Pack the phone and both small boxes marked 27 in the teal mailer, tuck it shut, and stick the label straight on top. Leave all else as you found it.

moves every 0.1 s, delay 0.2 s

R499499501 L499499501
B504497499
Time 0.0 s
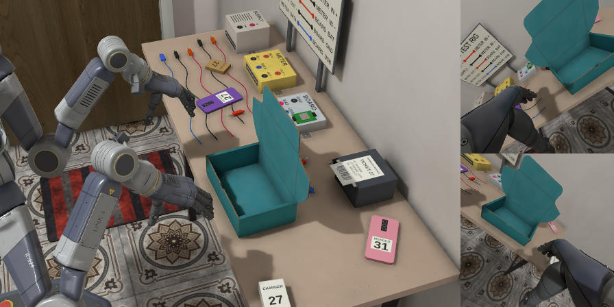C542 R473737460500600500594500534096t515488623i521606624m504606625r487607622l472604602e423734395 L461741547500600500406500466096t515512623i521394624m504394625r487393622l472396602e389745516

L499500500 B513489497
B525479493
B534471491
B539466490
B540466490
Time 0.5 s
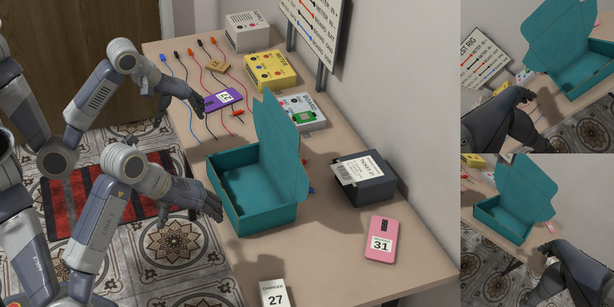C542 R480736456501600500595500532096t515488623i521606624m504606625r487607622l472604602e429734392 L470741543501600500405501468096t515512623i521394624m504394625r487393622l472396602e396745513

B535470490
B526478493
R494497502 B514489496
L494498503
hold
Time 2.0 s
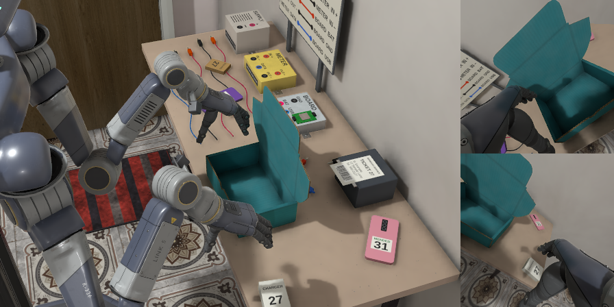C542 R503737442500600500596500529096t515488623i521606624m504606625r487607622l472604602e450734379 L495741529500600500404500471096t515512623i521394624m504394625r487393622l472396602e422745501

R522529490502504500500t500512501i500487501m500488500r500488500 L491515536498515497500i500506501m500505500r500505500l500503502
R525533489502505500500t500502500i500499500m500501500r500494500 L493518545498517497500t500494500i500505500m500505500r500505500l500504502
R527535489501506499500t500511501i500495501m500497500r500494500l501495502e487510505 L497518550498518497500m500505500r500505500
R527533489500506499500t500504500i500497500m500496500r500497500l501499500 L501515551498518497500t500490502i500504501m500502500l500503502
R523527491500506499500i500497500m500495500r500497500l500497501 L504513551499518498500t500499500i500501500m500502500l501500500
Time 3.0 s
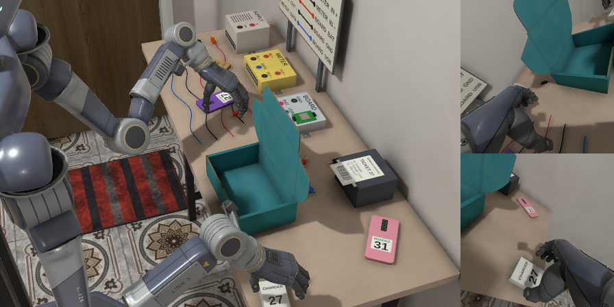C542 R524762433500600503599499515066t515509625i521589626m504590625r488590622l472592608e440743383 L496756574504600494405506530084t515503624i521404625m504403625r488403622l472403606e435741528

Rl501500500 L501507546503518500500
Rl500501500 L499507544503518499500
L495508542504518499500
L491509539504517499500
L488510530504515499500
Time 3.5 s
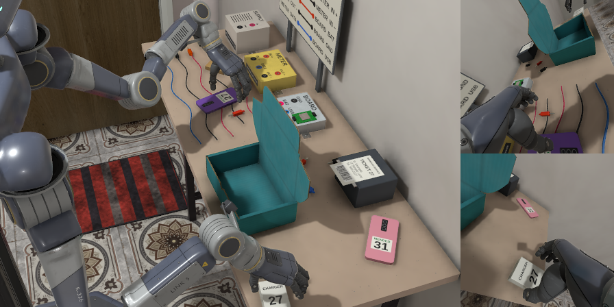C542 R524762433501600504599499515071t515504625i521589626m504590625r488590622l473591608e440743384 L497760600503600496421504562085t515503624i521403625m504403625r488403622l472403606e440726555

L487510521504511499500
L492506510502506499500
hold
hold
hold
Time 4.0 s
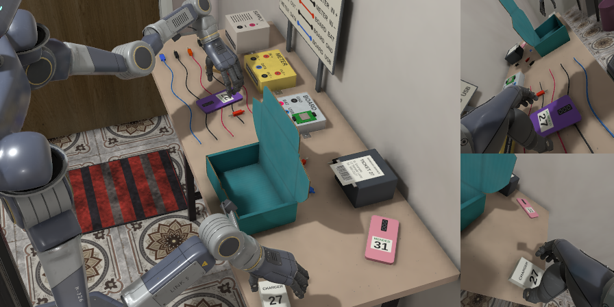C542 R524762433501600504599499515071t515504625i521589626m504590625r488590622l473592608e440743384 L492764613503600501436502577085t515503624i521404625m504404625r488403622l472403606e436715572

L499499499
hold
R499499499 L498499499
hold
R499499499
hold
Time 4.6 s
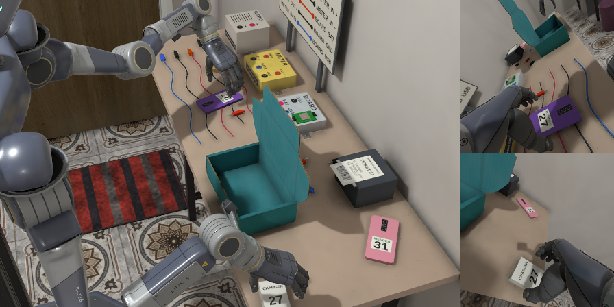C542 R524762433501600504599499515071t515504625i521589626m504590625r488590622l473592608e440743384 L492764613504600501436501577085t515503624i521404625m504404625r488403622l472403606e436715572

L498499499
hold
R499504500 L499504498500501500500
R499513499500499500500 L500513495
R499517499 L499519495501501500500
R499516500500499500500 L499520497501501500500
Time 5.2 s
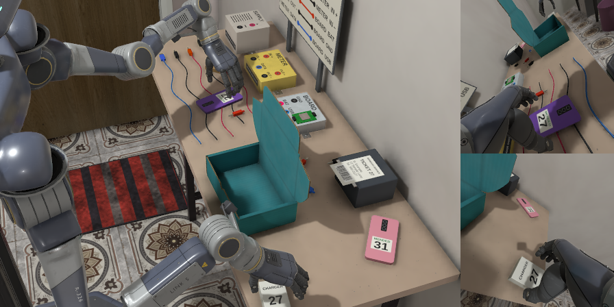C542 R524764433501600504599499515071t515504625i521589626m504590625r488590622l473592608e439743384 L492766613504600501437502577085t515503624i521404625m504404625r488403622l472403606e436715572

R499515500 L499516499
R499514499 L499513499
R499510500 L499508499500500500500
hold
hold
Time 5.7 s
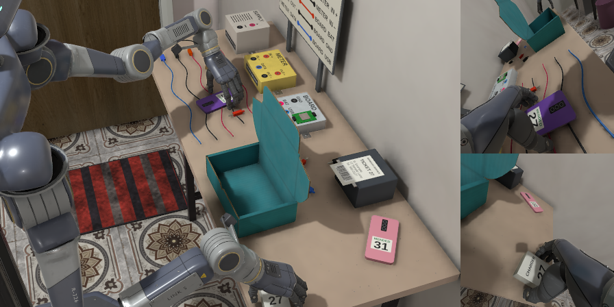C542 R524773433500600504599499516071t515504625i521589626m504590625r488590622l473592608e435746386 L492775612503600501437501578085t515503624i521404625m504404625r488403622l472403606e435717572

Lt500499500
hold
Rt500504500i500497500m500495500r500495500l500493501 Lt500494500i500505500m500505500r500505500l501502501
Lt500493500
Rt500504500i500497500m500495500r500495500l500494501 Li500505500r500505500
Rt500504500i500497500m500495500r500495500l500495500 Lt500492501i500505500m500506501r500505500l500504501
Rt500504500i500496500m500495500r500495500 Lt500492500i500505500r500505500l500504502
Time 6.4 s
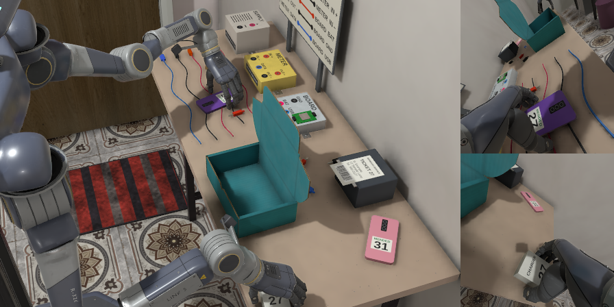C542 R524773433501600504599499516067t515505625i521588626m504588625r488588622l473588609e434747387 L492775612503600502437501578083t515503624i521406625m504405625r488405622l472404606e435717572

Rm500495500r500495500l500496500 Li500505500m500505500r500505500
Rt500504500i500496500m500495500r500495500l500496500 Li500505500m500505500r500505500l500509501
Rt500504500i500496500m500495500r500495500l500496500 Lt500493500i500505500m500505500r500505500l500508501
Rt500499500i500496500m500499500r500495500l500496500 Lt500493501i500506500m500505500r500505500
Ri500495500r500499500l500496500 Lt500497501i500506500m500505500r500501500l500505500
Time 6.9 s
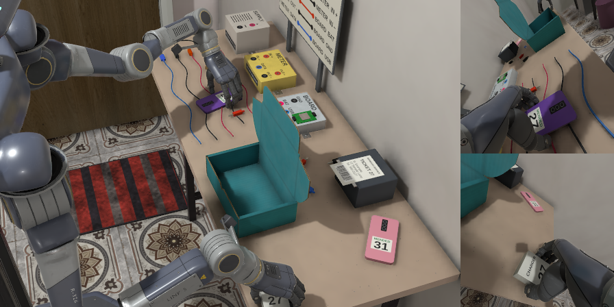C542 R524773433501600504599499516055t515511625i521583626m504580626r488580622l473580609e434747387 L492775612503600502437501578069t515496624i521412625m504412625r488414622l473410609e435717572

Ri500495500r500501500l500496500 Li500506500m500505500l500505500
Ri500494500l500496500 Lt500496500i500501500m500501500l500502500
Rt500505500i500498500m500498500r500499500l500501500 Lt500489500i500503500m500501500r500501500
Rt500512499i500497499m500497499l501500500 Lt501482499i500506500m500502499r500502500
Rt501518498i500494499m500495499 Lt501481499i500508500m500504500
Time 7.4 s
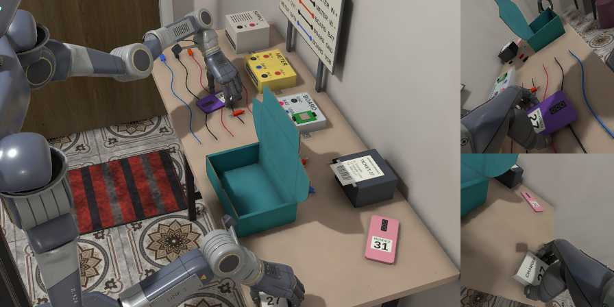C542 R524773433501600504599499516054t515509625i521577626m504579626r488578622l472574609e434747387 L493775611503600502437501578064t515495624i521417625m504416625r488416622l473420609e435717572

Rt501518498i500492498r500497499 Lt501481499i500509500
R500497500t500517498i500489498m500494499e503496496 L499501499i500510500m500506500l500501500
R500491500l500499500 L499496499m500506499r500503500
R499485499 L499489499
R499482500t500517498 L499480499
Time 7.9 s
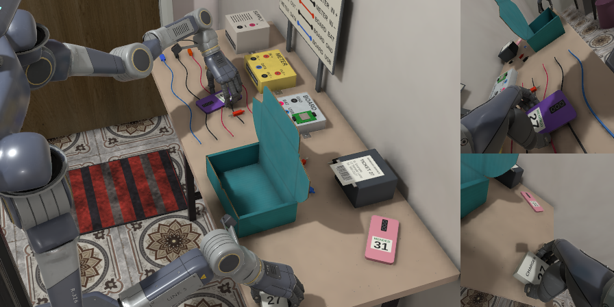C542 R524773433501600504599499516050t516512624i521577625m504577625r488576621l473575609e435746386 L492775612503600502437501578062t515493624i521416625m504415626r487416622l472419609e435716572

R499482499 L498477499
R499482499 L498478499
R499487499 L499484499
R499494500
L499498499
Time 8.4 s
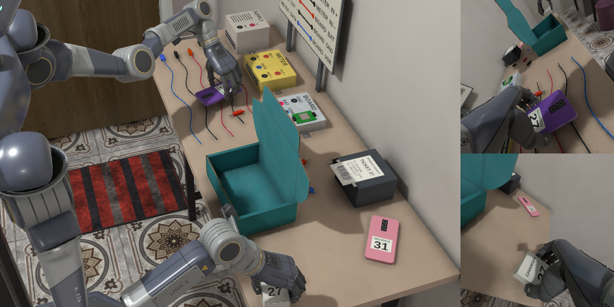C542 R524764433501600504599499516050t516512624i521577625m504576625r488576621l473575609e439743384 L492766612503600502437501578062t515492624i521416626m504415625r487417622l472420609e436716571

hold
hold
L503494489499495502500
L507488478499489504500e512514474
L508487465499486505500
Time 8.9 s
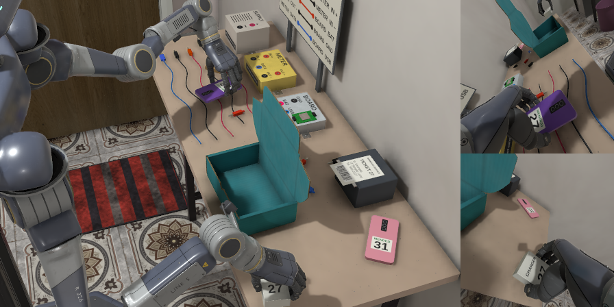C542 R524762433501600503599499516050t516512624i521577625m504576625r488576621l473575609e440743384 L492764611503600501436501577062t515492624i521416626m504415625r487417622l472420609e436716571

L505488455498484506500
L500490450498482505500
Rt499517498r500499500 L496490449499482504500t499482499
L494490449499482504500
L494491449499482503500
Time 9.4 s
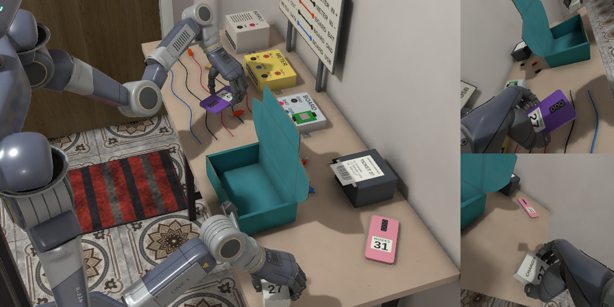C542 R524763433501600504599499516050t516512624i521577625m504576625r488576621l473575609e440743384 L495758589494600498417496555062t515492624i521416626m504415625r487417622l472420609e441729550

L494491449499482502500e489519456
L494491449500482502500e486516457
L496491449501481501500
L498492450501481500500
L502493450501482499500
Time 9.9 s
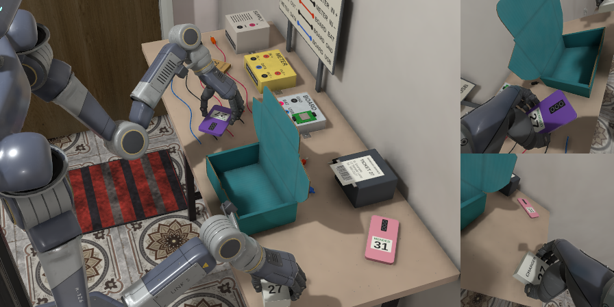C542 R524762433501600504599499516050t516512624i521577625m504576625r487576621l473575609e440743384 L492753560491599495403492523062t514492624i521416626m504415625r487417622l472420609e435741525

L506493450502482499500
L511494450502482499500
L517495451503483499500e489500475
L523497454504484498500t501483499r500502500e496495476
L528499457504484498500
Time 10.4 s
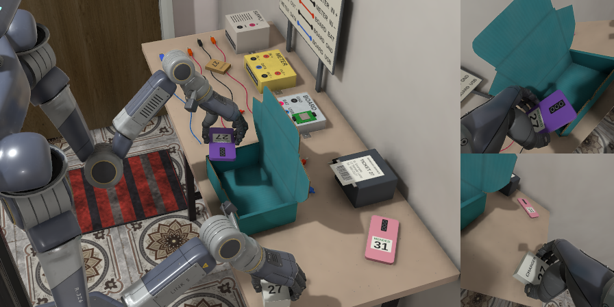C542 R524763433501600504599499516050t516512624i521577625m504576625r487576621l473575609e440743384 L496750532494600497401494489062t514492624i521416626m504415625r487418622l472420609e423748509

L530506463504486498500
L529513471504490497500
L518524484502495498500
L505532496500498499500
L498535502
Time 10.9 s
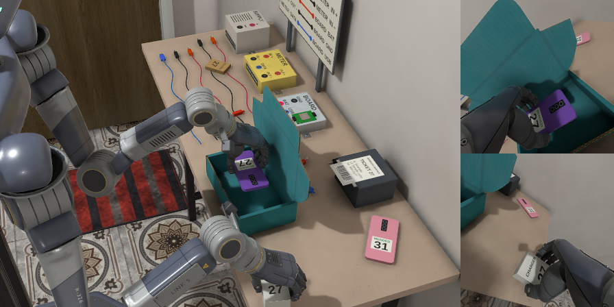C542 R524763432501600504599499516050t516512624i521577625m504576625r487576621l473575609e440743384 L512754512498600504406499465062t515492624i521416626m504415625r487419622l472420609e423744498

L498532502
L499524501
L499517500
R499499500 L498513501
L498511501
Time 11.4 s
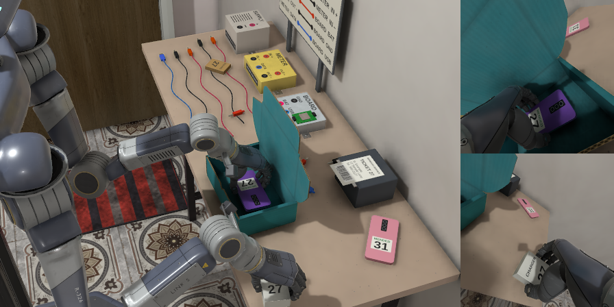C542 R524763433501600504599499516050t516512624i521577625m504576625r487576621l473575609e440743384 L512770512498600503407500464062t515492624i521416626m504415625r487419622l472420609e417749502

L499506501t502482499i499510499
L498503501
hold
hold
L499499501500500500500
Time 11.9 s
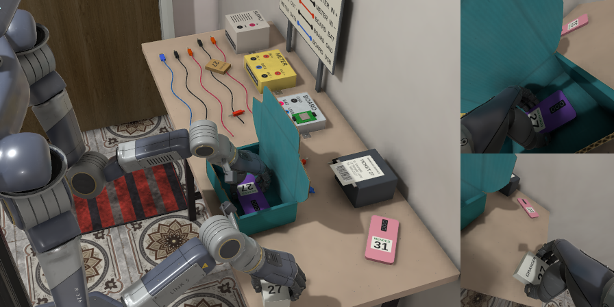C542 R524762432501600504599499516050t516512624i521577625m504576625r487576621l473575609e440743384 L512773512499600504407501464062t515492624i521416626m504415625r487419621l472420609e415750503

hold
hold
hold
L499499501500500500500
Lt500483498
hold
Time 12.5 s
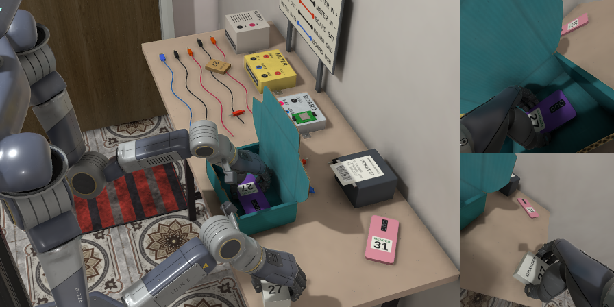C542 R524763433501600504599499516050t516512624i521577625m504576625r487576621l473575609e440743384 L512773512499600504407501464062t516492625i521416625m504415625r487419621l472420609e415750503

hold
Lt499488500i500507500m500504500
Lt500496500i500502500m500501500
Lt500501500i500499500m500499500r500499500l500499500
Lt500502500i500498500m500498500r500497500l500497500
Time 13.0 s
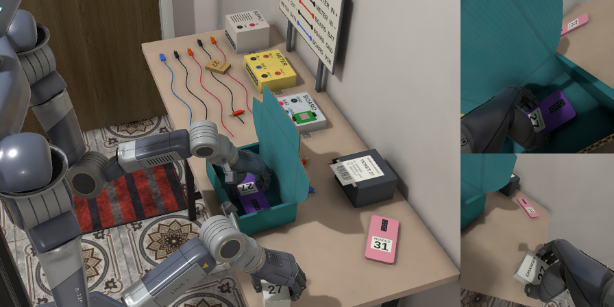C542 R524762433501600504599499516050t516512624i521577625m504576625r487576621l473575609e440743384 L512773512499600505407501464062t516492624i521416625m504415625r487419621l472420609e415750503

Lt500503500i500497500m500496500r500496500l500496500
Lt500504500i500495500m500495500r500494500l500494500
Lr500492500l500490499
Lt500502500m500498500
L499496500
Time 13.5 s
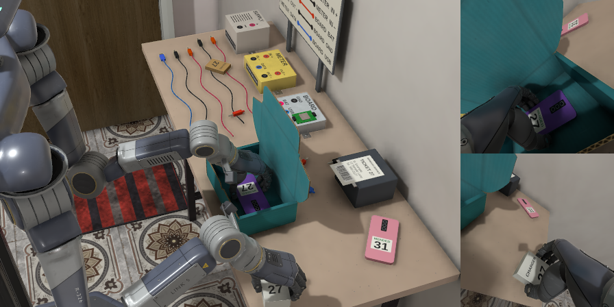C542 R524763433501600504599499516050t516512624i521577625m504576625r487576621l473575609e440743384 L512773512499600505407501464070t516496624i521412626m504411626r487415621l472416609e415750503

L498483500499500501500t499500500
R499498504 L498468501
R498493517500499500500 L498456501499499500500
R496488531500497500500 L495454506500498500500t500499500
R493485542500496500500 L485470523500496499500
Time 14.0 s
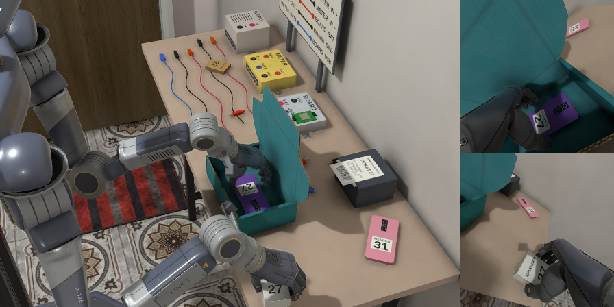C542 R524762433501600504599499516050t516512624i521577625m504576625r487576621l473575609e440743384 L512766512498600504407500464074t515498624i521410626m504409626r487409621l472408608e418748502

R491484547500496500500e531491512 L475489539499494498500
R489483550500496500500e533489514 L471498547499493499500
R488483549500496500500e533488519 L472500549499493499500t500496500i500503500m500504500r500503500l500503501
R489485549500496500500e532488523 L476501549499494499500t500494500i500502500m500501499
R491488549500496500500e531488527 L479502549500495499500t500497500i500503500m500503500
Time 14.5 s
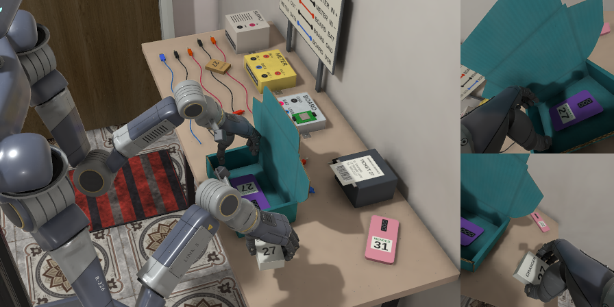C542 R521755455500600504597499523050t516512624i521577625m504576625r487576621l473575609e454739390 L503753526500600503410501456073t515497624i521410626m504409626r487409621l472408608e418749504

R494492550500495500500e529488530 L481502550500495500500t500494500i500502500l500499500
R496495551500495500500e526487533 L483503552499495500500t500501500i500501500
R497498552500496500500e523487536 L486503552499496500500
R498502550500496500500t499517498l499500500e518489535 L488504552499496500500
R499512540500497500500e509496527 L491504553500496500500
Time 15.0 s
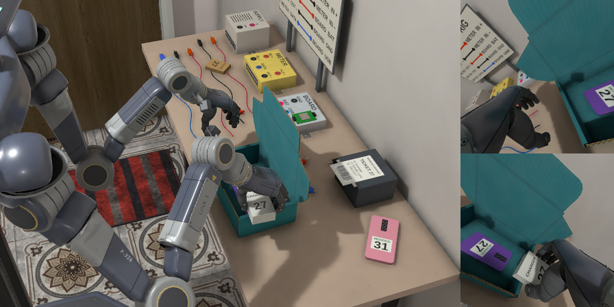C542 R517750483499600503595500531050t516512624i521577625m504576625r487576621l473575609e471732405 L492754554501600501415502447064t515491624i521413626m504412626r487412621l472411609e417751511

R499521527501498500500e501503517 L495503553500496500500
R499529513 L497504552500495501500
R499532502 L499504552500495501500
R499526498 L502504552500495501500
R499519499 L504504552501495501500e523482525
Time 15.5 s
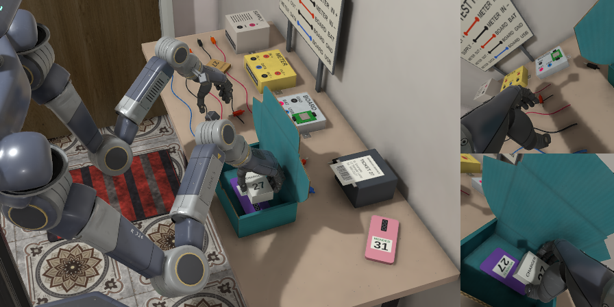C542 R516758502498600503593501536050t515512624i521576625m504576625r487576621l472576609e475731417 L489757583500600500420500441066t515494624i521413626m504412626r487412621l472410609e426748520

R499515499 L505505552501495501500e521480526
R499512499 L506505552501494501500
L506504552501492501500
Ri499491499l501499500 L506503552502491501500
L505503551503490501500
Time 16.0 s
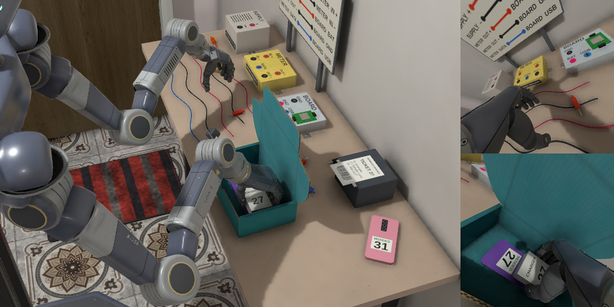C542 R516770502498600504593500536050t515512624i521576625m504576625r487576621l472576609e470736416 L491760613497600499426497433066t515494624i521413626m504412626r487412621l472410609e438737535

L503503551503489501500
L499503551503487501500
L495503549504486500500
L492503541504487500500
L491503529504490500500
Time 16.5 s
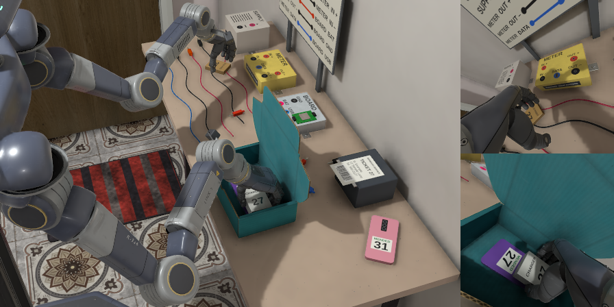C542 R517770502498600504593500536050t515512624i520577625m504576625r487576621l472575609e470736416 L493762642494600501441497420066t515494624i521413626m504412626r487412621l472410609e442725555

R499500499 L495502514503494500500
hold
hold
hold
L499499498
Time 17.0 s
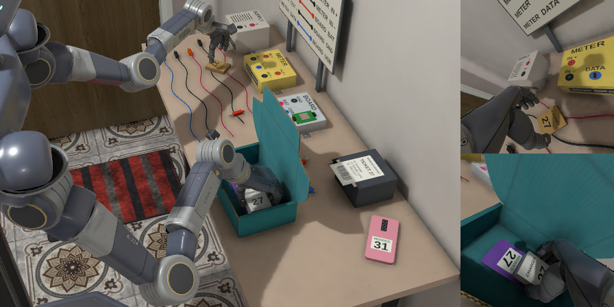C542 R516770502499600504593500536050t515512624i520577625m504576625r487576621l472575609e470736416 L490764656494600504454501411066t515494624i521413626m504412626r487412621l472410609e440719564

hold
L499504498500501499500
Rt500515498m501496499l499499500 L498512497
Ri500492499 L498516496499501499500
Rt500514498 L499515497
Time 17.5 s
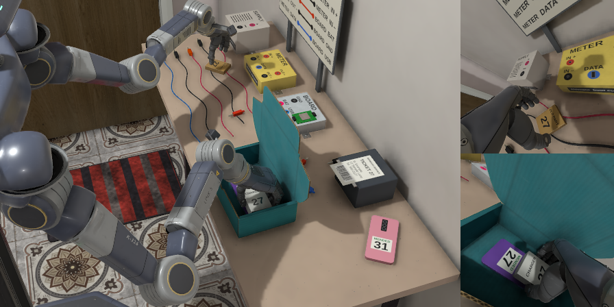C542 R516770502498600504593500536050t515512624i520577625m504576625r487576621l472575609e470736416 L490766656494600505453501412066t515494624i521413626m504412626r487412621l472410609e439720564

Rl500499500 L499514498
L499512499
Rt500514499 L499508499
hold
hold
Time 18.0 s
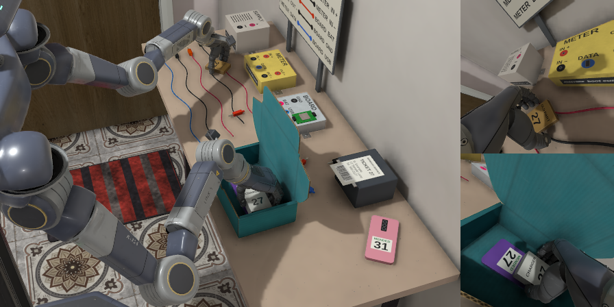C542 R516770502498600504593500536050t515512624i520577625m505576625r487576621l472575609e470736416 L490774655495600504452501412066t515494624i521413626m504412626r487412621l472410609e438722564

Rt500510500i500495500m500498500r500499500 Lt500494500i500504500m500505500r500505500l500505500
Rt500503500i500499500m500499500r500499500
Rt500499500i500501500m500501500r500501500l500501500 Lm500505500r500505500l500504500
Rt500498500i500502500m500502500r500503500l500503500 Lt500495500i500505500m500505500r500505500l500504500
Rt500497500i500503500m500504500r500504500l500504500 Lt500496500m500505500r500505500l500505500
Rt500497500i500504500m500504500r500505500l500505500 Lt500496500i500505500m500505500r500505500l500505500
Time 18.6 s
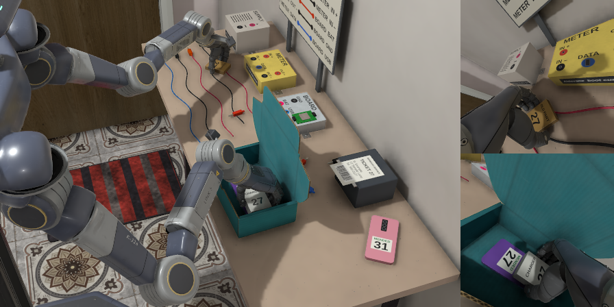C542 R516770502498600504593500536052t515510625i520577626m504577625r487576621l472575609e470736416 L490774655495600504452501412057t515489624i521416625m504417626r487416621l472415609e437722564

Ri500504500m500504500r500504500l500504500 Lt500496500i500505500m500506500r500505500l500505500
Rt500501500i500504500m500504500r500504500l500508500 Lt500496500i500505500m500506500r500505500l500505500
Lt500501500i500505500m500501500r500505500l500505500
Rr500502500 Li501505500r500505500l500505500
Rt500502500 Lt500499500i501500500m500502499r501500500
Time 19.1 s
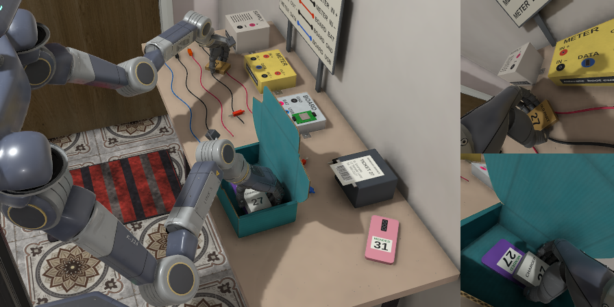C542 R516770502498600504593500536061t515507625i521583626m504582625r487582621l472582610e470736416 L490774655495600504452501412048t515485624i520422626m504424626r487424621l472423609e437722564

Lt500493500i500501500m500503499r501500500
Rl501499500 Lt500487499i500503499m500504499
Lt500486498i500505499m500504499r500501500
R500495499 L499499499
R500481499 L499493499i500506499m500506499l500501500
R499467500e514486503 L499487499r500502499
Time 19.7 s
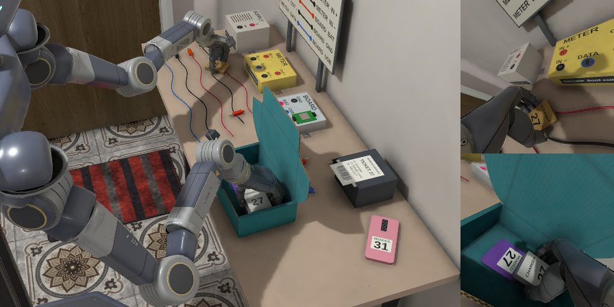C542 R516770502498600504593500536060t515509625i521584626m504584625r487584621l473586609e470736416 L490774655495600504452501412045t515485624i521424625m504425625r488425622l472428609e437722564

R499463500 L499482499
R499468499 L499481499e506493498
R499482499 L499481499
L499484498
L499490499
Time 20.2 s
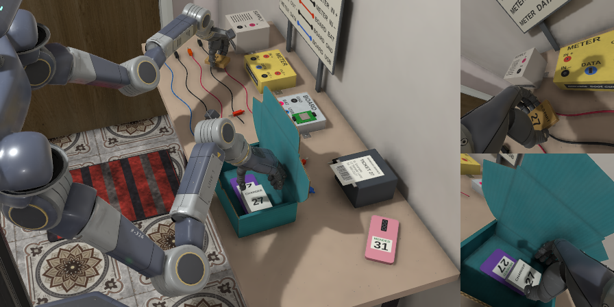C542 R516754502499600504593500536059t515510625i521584626m504584625r487584621l473586609e475730418 L489767655495600504452501412045t515485624i521425625m504425625r488425621l472428609e439721563

hold
hold
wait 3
R500500498
hold
R499499498
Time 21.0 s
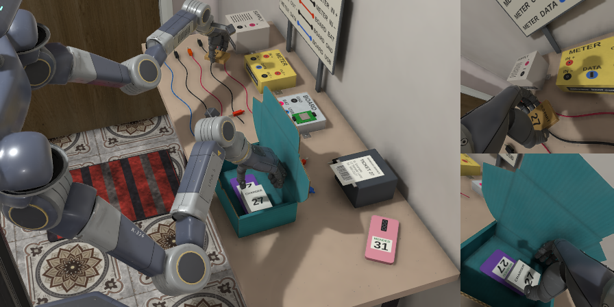C542 R516754502498600504593500536059t515510625i521584626m504584625r487584621l473586609e476730418 L489764655495600504452501412045t516485624i521425625m504425625r488425621l472428609e440720563

hold
hold
R493491497503504501500 L503496483501501500500
R487482494507509502500 L506493467501502501500
R484474488509512503500 L507493454
R484469483510513504500 L505494449
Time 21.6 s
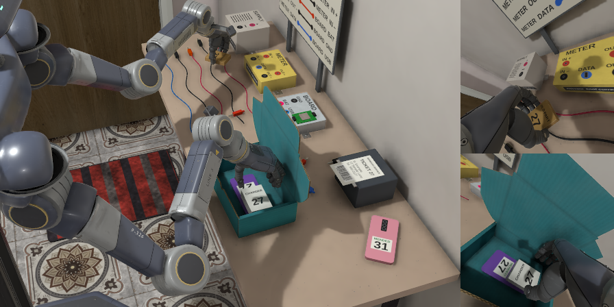C542 R515751501498600507595500532059t516510625i521584626m504584625r487584621l473586609e476730417 L491764651495600504451501413045t516485624i521425625m504425625r488425621l472428609e441722561

R487469480511514505500e498501493 L503495447
R491473479511514506500 L501495447500501500500
R497476478510513506500 L499495447
R500479478511513506500 L498495447499502500500
R503482478511513506500 L497494447499503500500e488515467
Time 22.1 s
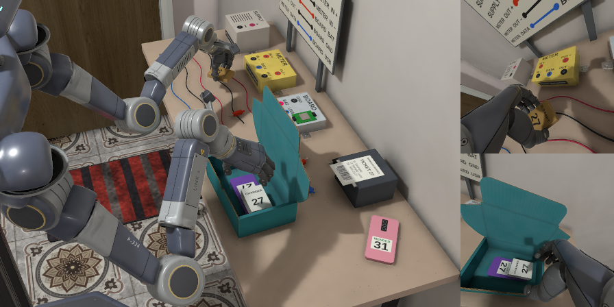C542 R508736492494596528600505507059t516510625i521584626m504584625r487584621l473586609e473732414 L493761623495600506450502414045t516485624i521425625m504425625r488425621l472428609e440734539

R505485479511512507500 L496494447500504500500e486514469
R508487480511512507500 L495493447500504500500
R510489481512512506500 L495493448499505500500
R510491483512512506500 L496493448499506500500
R511493485512512505500 L497493448499507500500t500487499i499505500m501505499r499501500
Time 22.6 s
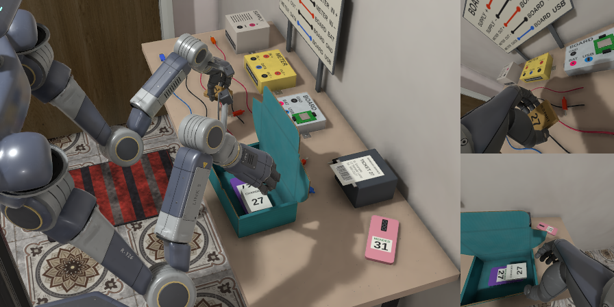C542 R511727482492586550597518485059t516510625i521584626m504584625r487584621l473586609e470735410 L491757594496600507444503417045t516485624i521425625m504425625r488425621l472428609e432744522

R512495487512512505500 L498492448499508500500
R513497488512512505500 L500492448500509500500
R513498490512512505500e493506497 L502492448500511500500
R513499492513512505500 L505492448499512501500
R513499494513512505500 L508492449499512501500
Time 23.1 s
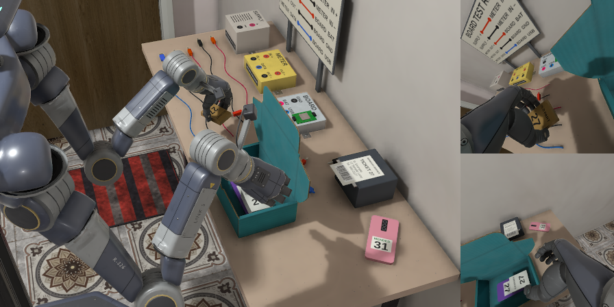C542 R519724475497572570589533470059t515510625i521584626m504584625r487584621l473586609e465739409 L491753565498600507432504427045t516485625i520424626m504425626r487425621l472428609e421750513

R513501496513512505500 L512493450499513500500e500496487
R513502498512513504500 L516494452499515500500e503494486
R512503500512513503500 L520496453499516501500
R512503503513512503500 L524498455499516501500
R512504504513512503500 L526503459499515501500
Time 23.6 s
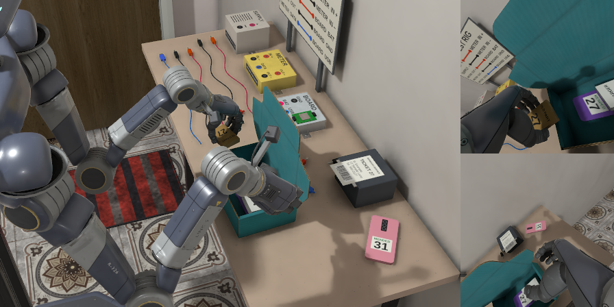C542 R527724473510553584577550460059t516510625i521584626m504584625r487584621l473586609e461743410 L497750537498600507416502446045t516485625i520424626m504425626r487425621l472428609e418749506

R510504506513513503500 L520514472499511501500
R509504508512513503500 L512526486500506500500
R506504509510511503500 L504532495
R504503507508508502500 L500533499
R501501504504504501500 L499527501
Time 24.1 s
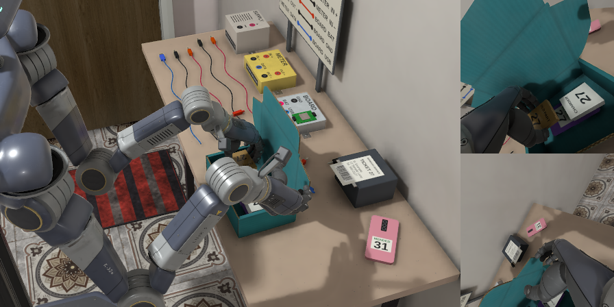C542 R534725476528533590563564457059t516510625i521584626m504584625r487584621l473586609e455748414 L508758521498600507406500465045t516485625i520424626m504425626r487425621l472428609e420748503

R499500501501502500500 L499519501499500500500
L499514501
R499499501 L498512501
L498507501
L499501500
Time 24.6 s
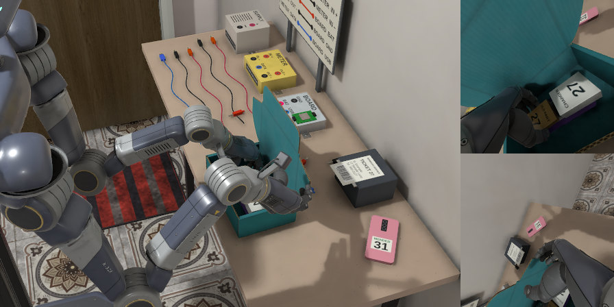C542 R535726477533528590560568457059t515510625i521584626m504584625r487584621l473586609e453749416 L508770521498600506407500465045t516485625i520424626m504425626r487425621l472428609e414751506

hold
hold
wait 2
R498499502 L499499501
hold
L500499501
